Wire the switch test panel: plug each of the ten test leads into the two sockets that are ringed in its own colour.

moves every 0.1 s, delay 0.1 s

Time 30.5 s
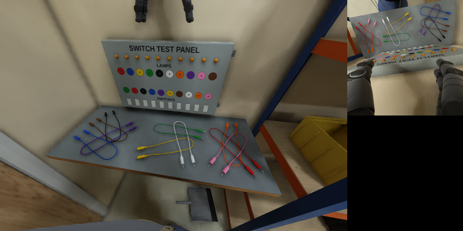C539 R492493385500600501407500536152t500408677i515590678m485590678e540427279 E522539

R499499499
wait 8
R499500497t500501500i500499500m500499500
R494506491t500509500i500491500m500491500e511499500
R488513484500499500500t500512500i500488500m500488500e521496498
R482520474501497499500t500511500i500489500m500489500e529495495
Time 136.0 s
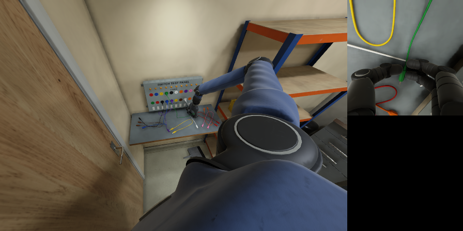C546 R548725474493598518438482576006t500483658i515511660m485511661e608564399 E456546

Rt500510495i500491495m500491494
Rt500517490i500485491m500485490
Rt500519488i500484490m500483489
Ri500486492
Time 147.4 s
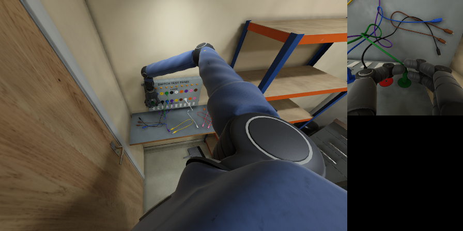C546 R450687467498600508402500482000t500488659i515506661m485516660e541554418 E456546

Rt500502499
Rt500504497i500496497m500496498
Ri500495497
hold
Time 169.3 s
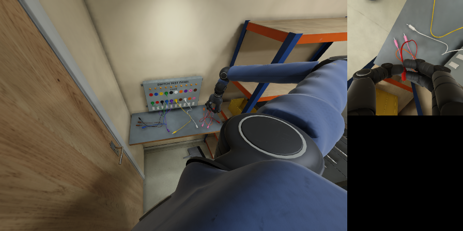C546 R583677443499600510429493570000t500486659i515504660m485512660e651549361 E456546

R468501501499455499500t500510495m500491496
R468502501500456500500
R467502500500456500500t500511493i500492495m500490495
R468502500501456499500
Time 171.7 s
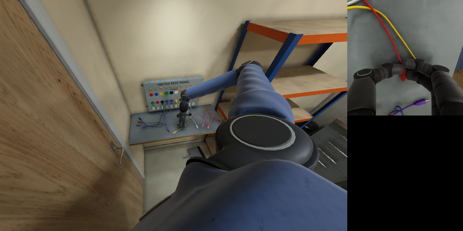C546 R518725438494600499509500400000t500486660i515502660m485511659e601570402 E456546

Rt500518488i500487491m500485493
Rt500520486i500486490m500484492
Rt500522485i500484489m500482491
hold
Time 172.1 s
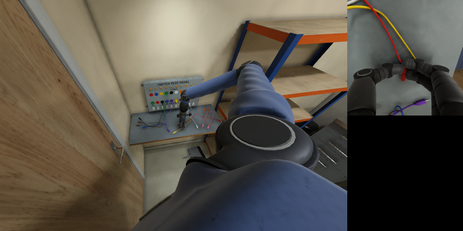C546 R518725438494600499509500400000t500486660i515502660m485511659e601570402 E456546

hold
Rt500522484
hold
hold
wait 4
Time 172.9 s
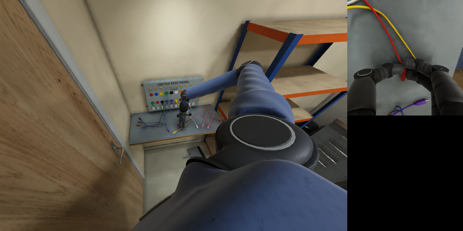C546 R518725438493600499509500400000t500486660i515502660m485511659e601570402 E456546

hold
hold
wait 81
Rt500520485i500488490m500484491
Rt500510492i500500495m500494496
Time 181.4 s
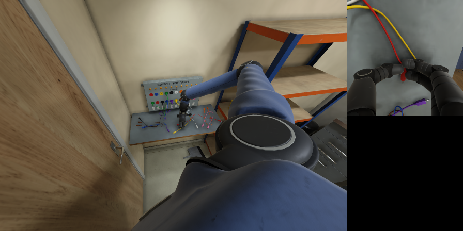C546 R518725438493600499509500400000t500486660i515501660m485511659e601570402 E456546

Rt500496499i500514499m500506500
Rt500491499i500520500m500511501
Rt500489500i500519501m500512502
Rt500492500i500512501m500508501
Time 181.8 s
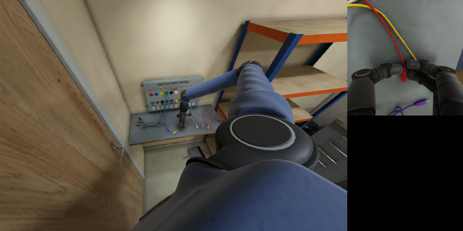C546 R518725438494600499509500400012t500481659i515515659m485517659e601570402 E456546

Rt500497500i500504501
Rm500499500
Rt500501500m500499500
R499498498
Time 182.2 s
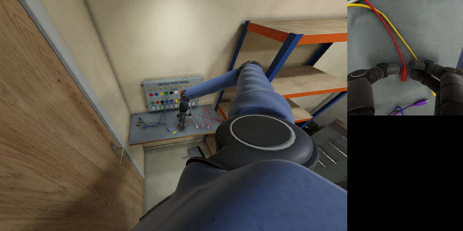C546 R518725438494600499509500400024t500476659i515522660m485522660e601570402 E456546

hold
hold
R500493499t500498500i500501500m500502500
R500483498
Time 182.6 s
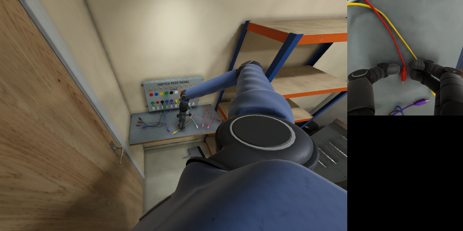C546 R517724437494600499509500400022t500477659i515522660m485522660e601570402 E456546

R500469498500502500500
R500456498500505500500
R501447498500511500500
R500440498499519500500
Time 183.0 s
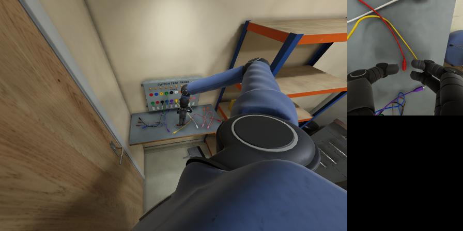C546 R517709437493600500503501400026t500475659i515523660m485523660e606565400 E456546

R502439500499525499500
R507438503499529499500
R518447508499532499500
R534462516499535499500
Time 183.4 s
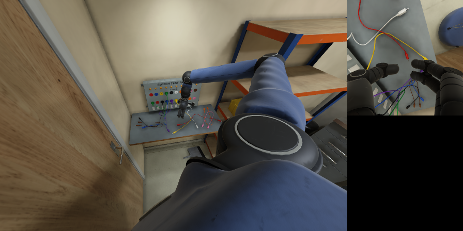C546 R521681440494600503459500409026t500475659i515523660m485524660e619557393 E456546

R547478522499536499500
R554490525500536500500
R554497526500536500500
R555499527500535499500
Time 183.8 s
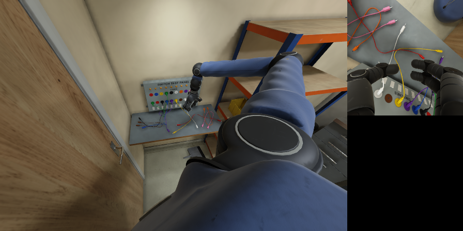C546 R543676451496600505417499444026t500475659i515523660m485524660e629554385 E456546

R554499528500533499500
R553498528500530499500
R551498530500525499500
R549498536501520499500
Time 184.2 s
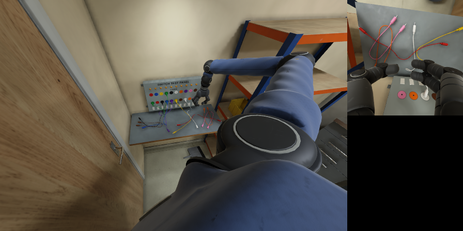C546 R564676463498600505402499482026t500475659i515523660m485524660e633552382 E456546

R543500542501514500500
R535504547
R525516544501501499500
R516536531e470512525
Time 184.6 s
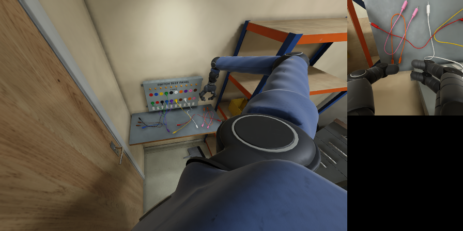C546 R582679484499600505400499499026t500475659i515523660m485524660e627555386 E456546

R509551518e470513522
R502554507
R500554500
R499548498
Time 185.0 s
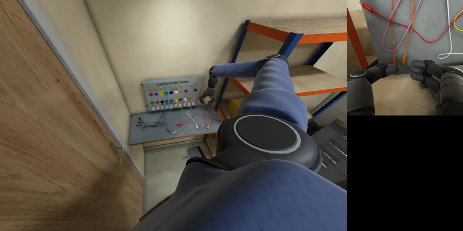C546 R586700489500600505400500499026t500475659i515523660m485524660e619559392 E456546

R498539500
R497528504
R497517505
R498507502
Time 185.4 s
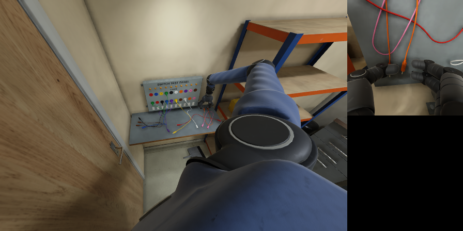C546 R585716491500600505400500499026t500475659i515523660m485524660e611566397 E456546

R499500500
hold
hold
hold
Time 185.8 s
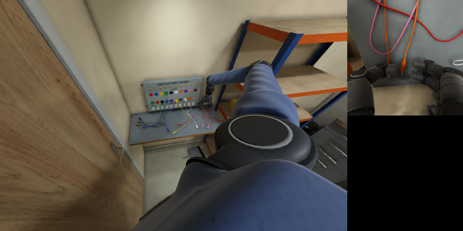C546 R585717492500600506400500499026t500475659i515523660m485524660e609568398 E456546

R501504496500497500500
R502510493500494500500
R502513494500494500500
R501513497
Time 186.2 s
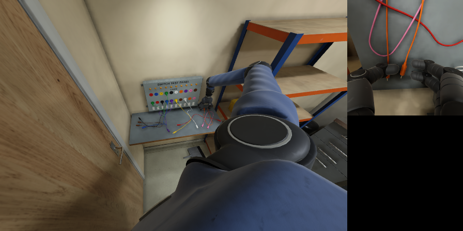C546 R585721491500600506400500493026t500475659i515523660m485524660e609569397 E456546

R501510498
R501506498t500505500i500495500m500496500
R499502498t500506500m500495500
R499501498m500495500
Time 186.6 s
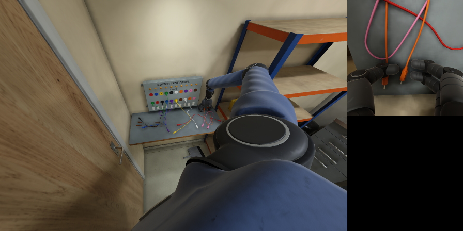C546 R586725491500600506400500492020t500478659i515520659m485521660e607571398 E456546

Rt500504500i500496501m500495500
R500501499i500496501m500495500
Rt500503500i500496501m500495500
Rt500503500i500496501m500495500
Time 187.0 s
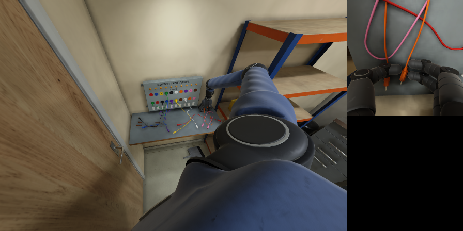C546 R586725491500600506400500492012t500482658i515515659m485516660e607572399 E456546

Rt500503500i500496501m500495500
Rt500503501i500496501m500495500
Rt500498501i500496501m500500499
Ri500496501m500501500
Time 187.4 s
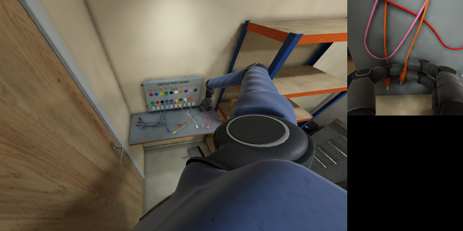C546 R586725491500600506400500492006t500484658i515512659m485512661e607572399 E456546

Rt500498500i500496500
Ri500496501
Ri500496501
Ri500496501
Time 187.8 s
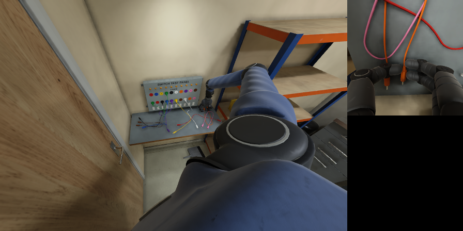C546 R586725491500600506400500492006t500482658i515508659m485514660e607572399 E456546

Ri500496501
Rt500504499i500499500m500497499
Rt500512495i500494496m500490495
Rt500519489i500488492m500485491
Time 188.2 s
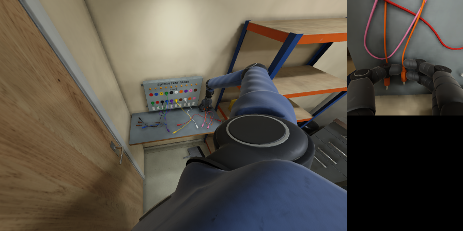C546 R586725491500600506400500492004t500483658i515505659m485513660e607572399 E456546

Rt500520488i500486491m500483490
hold
Rm500482491
R500499498500499500500i500487492
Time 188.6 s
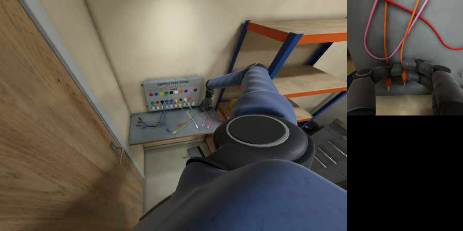C546 R586725491500600506400500492000t500486657i515503658m485513659e607572398 E456546

R500492497
R499483496
R498470491t500516491i500489494m500484492
R497459484t500513492i500491495m500486493
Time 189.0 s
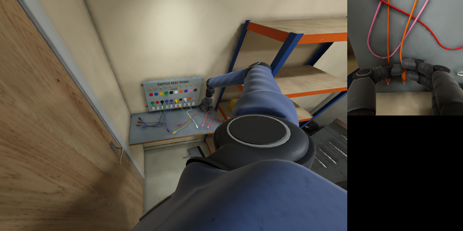C546 R585721490500600506400500491000t500486657i515502658m485513660e609570397 E456546

R495451476t500510495i500494497m500489495
R493447469t500512493i500492495m500487494
R493449464499497500500t500514492i500491494m500485493
R492452461499493500500t500516490i500489493m500483491
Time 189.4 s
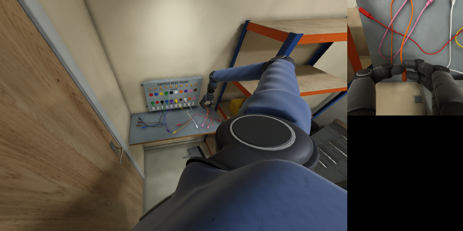C546 R583700479500600507400500490000t500486658i515502659m485513661e624559389 E456546

R492457456499485501500t500518489i500487492m500482490
R492463450499477501500t500520487i500486491m500480489
R491470445499470500500
R489476443499465500500e526494473
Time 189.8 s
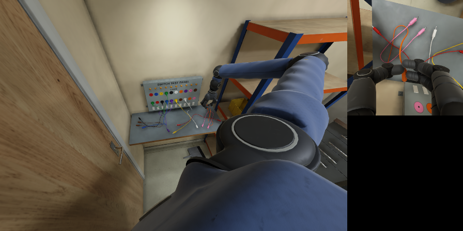C546 R580683460498600507406501465000t500487658i515502659m485512661e639551375 E456546

R483487442499462500500i500485490e520499478
R477499444499460501500e510499486
R470513448498460501500e501499499
R467525454498462500500
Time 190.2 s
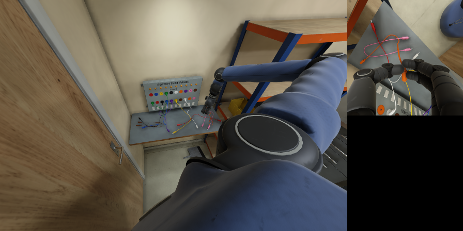C546 R571680436495600505441501419000t500486658i515502659m485512661e648548365 E456546

R464531462499465500500
R464537467499468501500
R464542476499475501500
R466545485500482501500
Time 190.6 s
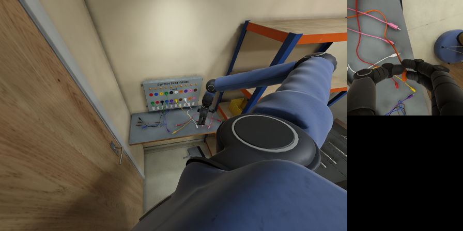C546 R556695420494600501488500401000t500486659i515502659m485512661e643550372 E456546

R469545492500491501500
R474541497
R479535499
R483528498501500500500
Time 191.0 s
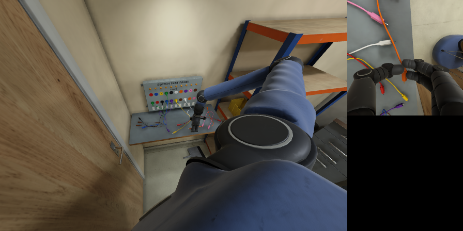C546 R544715418494600499500499400000t500486659i515502659m485512661e629558385 E456546

R489520498
R493514499
R496508498i500486491
R497503498t500516490i500489493m500483491
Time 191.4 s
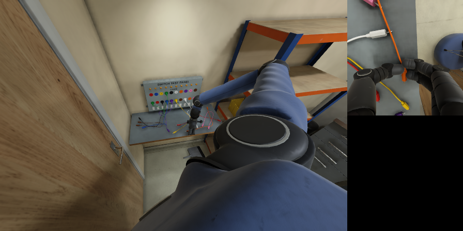C546 R539724417494600500500500400000t500486658i515502659m485512661e621564390 E456546

Rt500513492i500492495m500486493
Rt500510494i500494496m500489494
hold
hold
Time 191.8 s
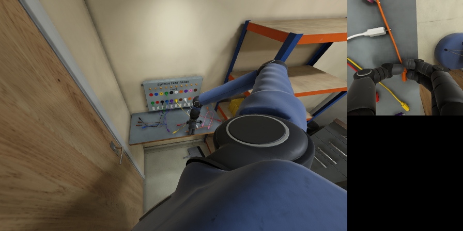C546 R539725417494600500500500400000t500486659i515502660m485513661e621564391 E456546

hold
hold
R501498499
hold
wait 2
